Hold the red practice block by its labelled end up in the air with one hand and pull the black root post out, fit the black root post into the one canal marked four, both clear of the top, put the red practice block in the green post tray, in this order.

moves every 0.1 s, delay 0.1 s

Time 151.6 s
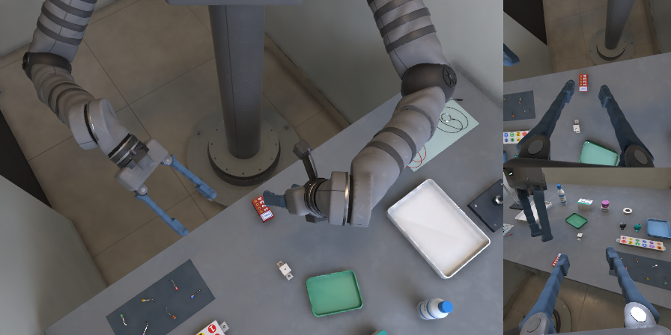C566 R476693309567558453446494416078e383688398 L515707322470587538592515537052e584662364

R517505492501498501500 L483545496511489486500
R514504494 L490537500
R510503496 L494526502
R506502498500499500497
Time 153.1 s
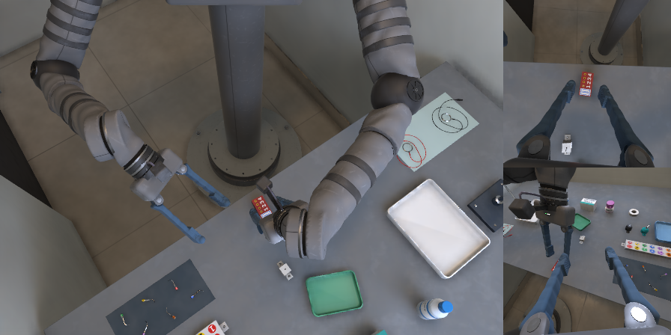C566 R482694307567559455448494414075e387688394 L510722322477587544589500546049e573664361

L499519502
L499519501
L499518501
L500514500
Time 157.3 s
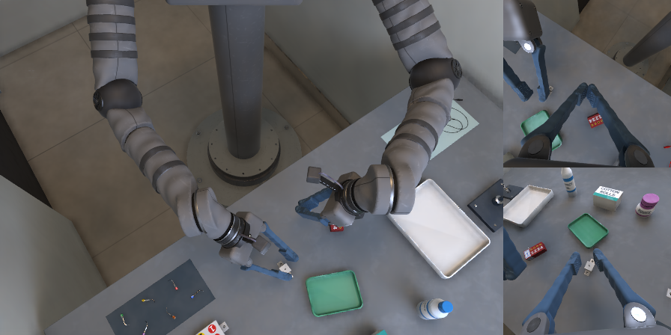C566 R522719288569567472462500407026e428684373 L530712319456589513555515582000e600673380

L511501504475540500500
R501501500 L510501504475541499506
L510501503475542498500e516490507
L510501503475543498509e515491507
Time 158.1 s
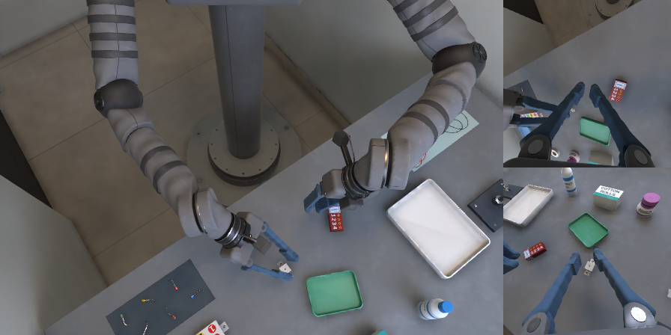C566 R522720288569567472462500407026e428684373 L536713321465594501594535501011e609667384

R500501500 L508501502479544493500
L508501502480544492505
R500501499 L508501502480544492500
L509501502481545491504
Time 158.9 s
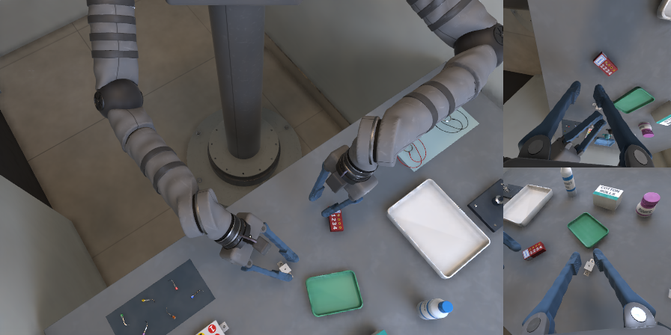C566 R522720288569567472462500407026e429684373 L541713322477596486548499412028e618656386

R501501500 L509502503485545487500
L508502502485544486504
L508502502486544485500
L508502502487545485505
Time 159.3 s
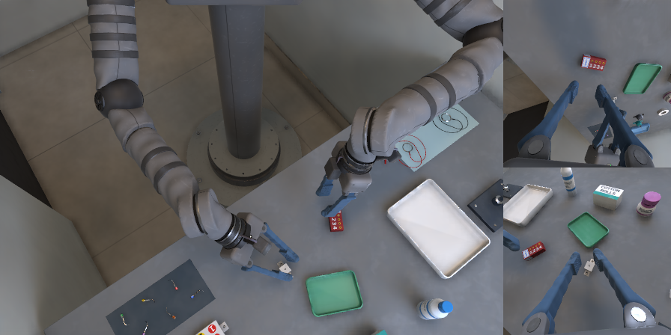C566 R523721288569567472462500407026e429684373 L543714323482597481508482402036e620654387

L509503502488545484500
R500501500 L509503502488545483505
L509504502489544482500
L509503502489544481503
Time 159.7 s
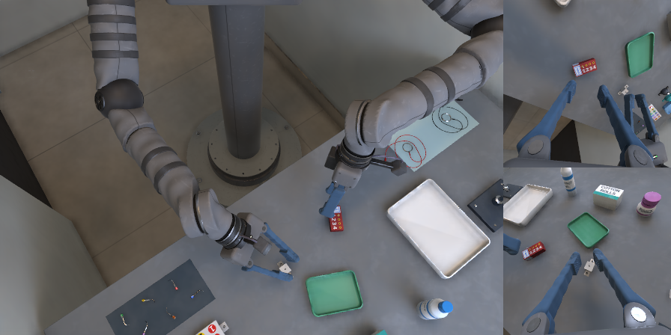C566 R523721288569567472462500407026e429684373 L546715323488596474458472414046e622649388

L509504502490544480500
L508505502491544480500
L508506502492543479500
R500501500 L508508502493542479500
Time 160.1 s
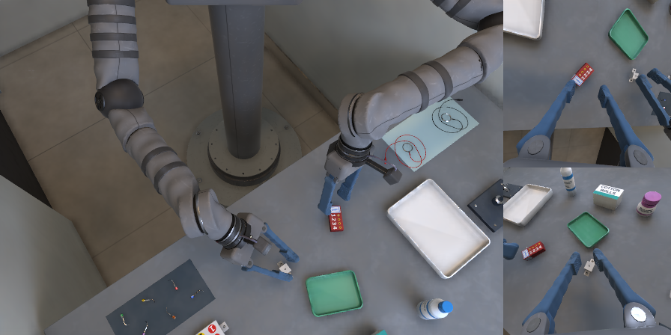C566 R523721288569567472462500407026e429684373 L549717324495594467416478451049e623645388

L507509501494538480500
L505509499495533482500
L503510499497525486500
L501509499498518490500
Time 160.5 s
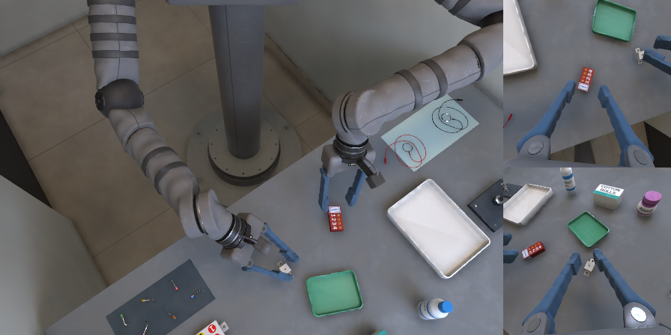C566 R523721288569567472462500407026e429684373 L551719324500593462401495487049e623642386

hold
L500504500499505497500
hold
hold
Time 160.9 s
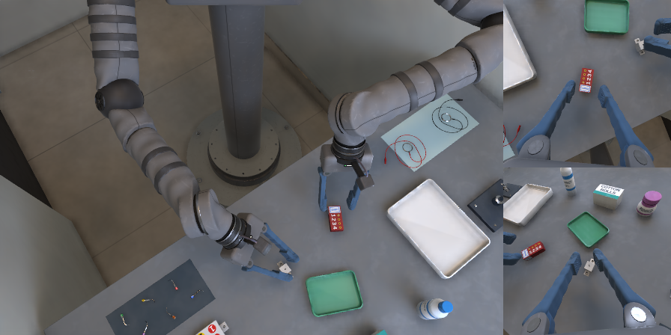C566 R523721288569567472462500407026e429684373 L551721324502592461400500496049e623642386

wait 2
L500505499500500500492
L501511498
L501517497
L501521497
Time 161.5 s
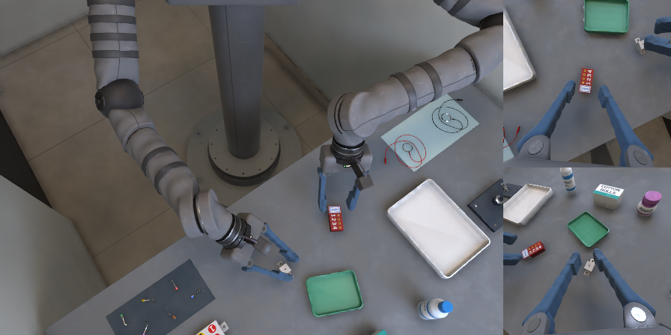C566 R523721288569567472462500407026e429684373 L551722323502592461400500496049e622643386

L501521497500501500500
L501519497
L501515498
L501511499
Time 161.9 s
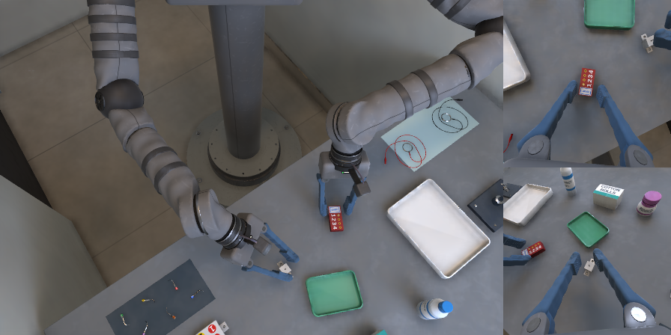C566 R523721288569567472462500407026e429684373 L551729322502592461400500496041e621646385

hold
hold
hold
L500501500500500500460
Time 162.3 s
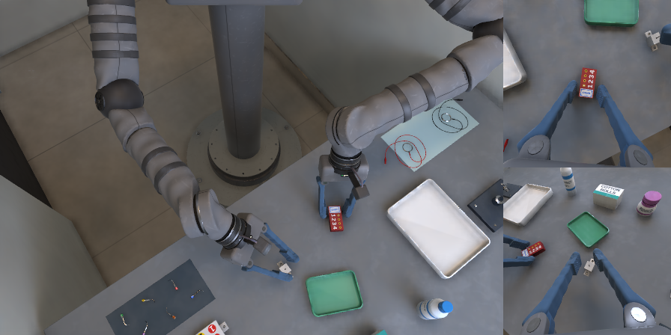C566 R523721288569567472462500407026e429684373 L551731322501592461400500497041e621647386

hold
hold
hold
hold
hold
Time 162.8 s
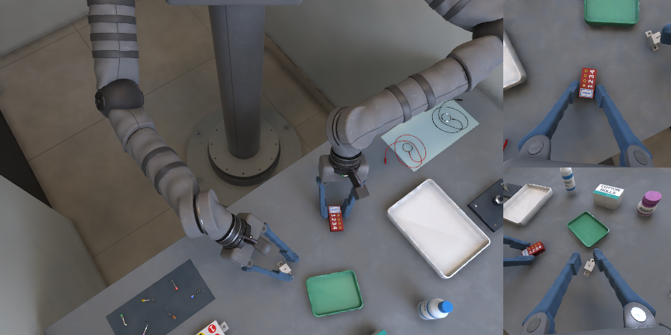C566 R523721288569567472462500407026e429684373 L551731322501592461400500497029e621647385

hold
hold
L500490500
L499481500
L496471502500504500500
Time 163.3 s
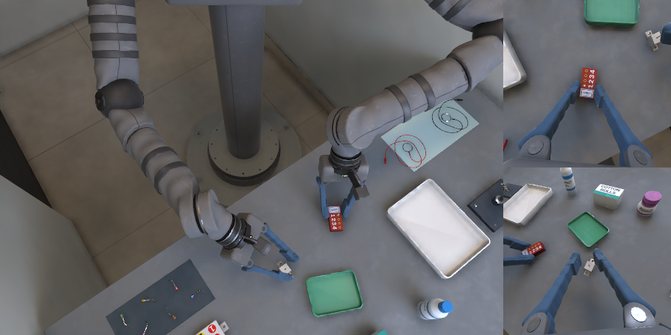C566 R523721288569567472462500407026e429684373 L551730322501592461400500497028e621646386

L491468505500510500500
L483468509500519500500
L474472515500526500500
L465476519500533500500
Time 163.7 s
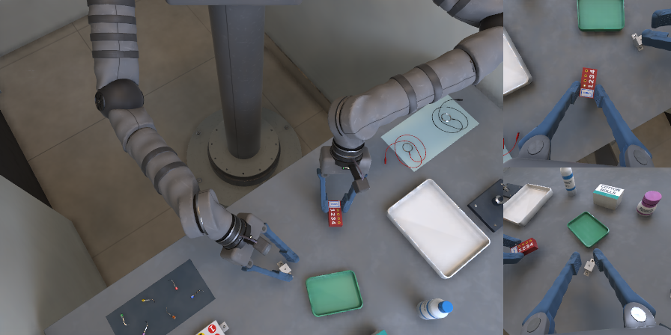C566 R523721288569567472462500407026e429684373 L548721324497592461400500508028e623641386

L460480522500537500500
L459483524501537500500
L460484523501534501500
L466487520501526501500
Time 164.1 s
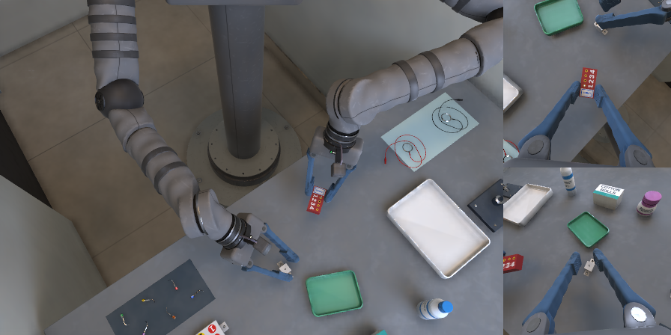C566 R523721288569567472462500407026e429684373 L537715331483592465410501544028e623638385

L473489516500519501500
L483494510
L491497505
hold
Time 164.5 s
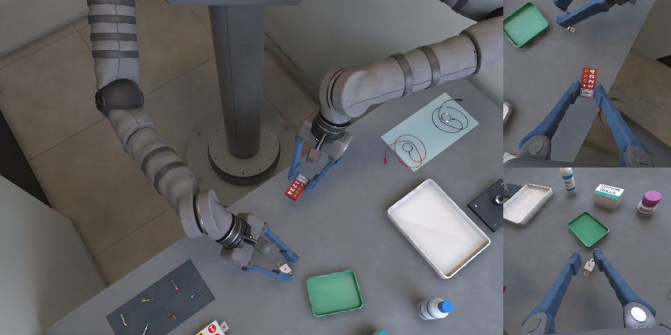C566 R523721288569567472462500407026e429684373 L529711335476592469420500561028e622637383

L499499501
hold
hold
R500501500500500500482
R500503500
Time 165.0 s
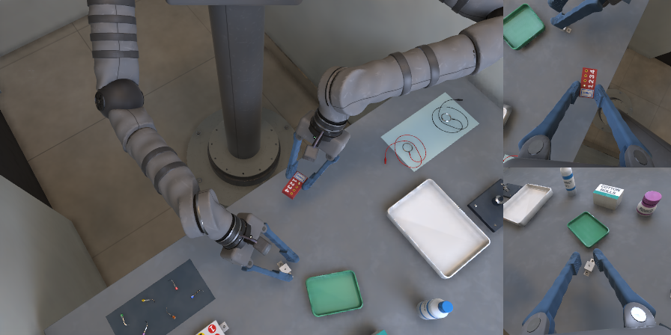C566 R523721288569567472462500407026e429684373 L528711336476592469421500562028e622637383

R500505500
R499507500
R499507500
R499508500
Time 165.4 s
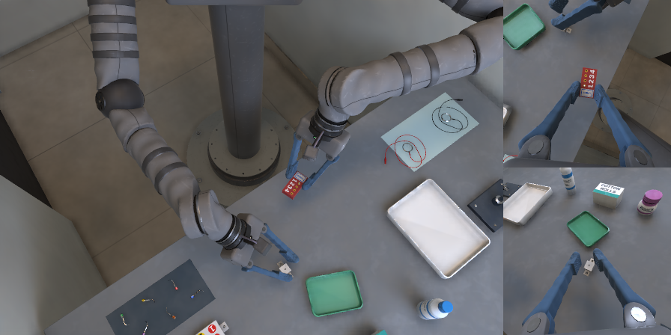C566 R523722288569567472462500407026e429685374 L528711336476592469421500562028e622637383

R499508500
R500508501
R500507500
R500506500
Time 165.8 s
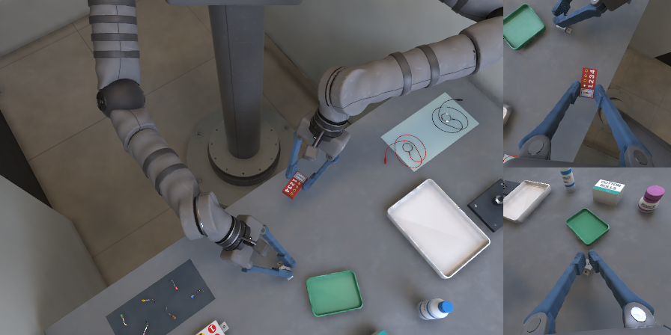C566 R522725288569567472462500407006e429685374 L528711336476592469421500562028e622637383

R500505500
hold
R500503500
hold
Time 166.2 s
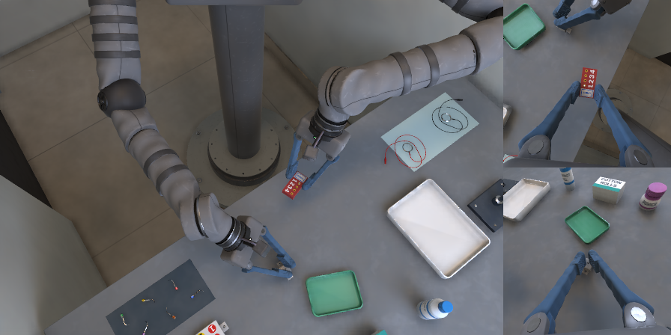C566 R522726288569567472462500407006e430685375 L528711336476592469421500562028e622637383

R500502500
hold
R500502500
hold
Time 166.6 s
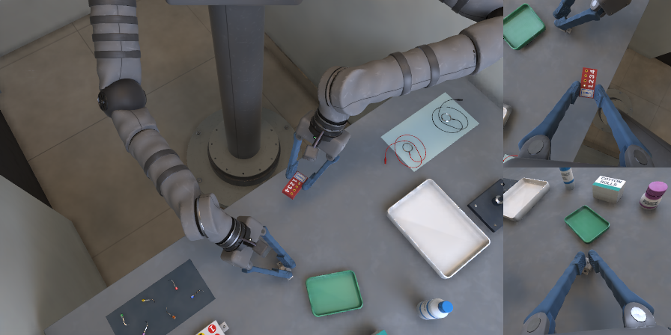C566 R522727288569567472462500407006e430686375 L528711336476592469421500562028e622637383

R500502500
hold
R500502500
hold
R500503500
R500500500
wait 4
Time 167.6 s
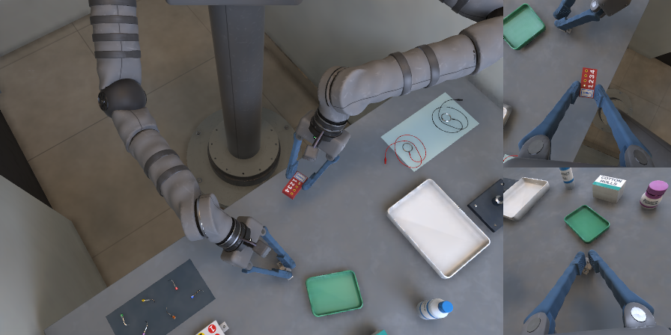C566 R522727288569567472462500407006e430686375 L528711336476592469421500562028e622637383

hold
R500500500500500500495
hold
hold
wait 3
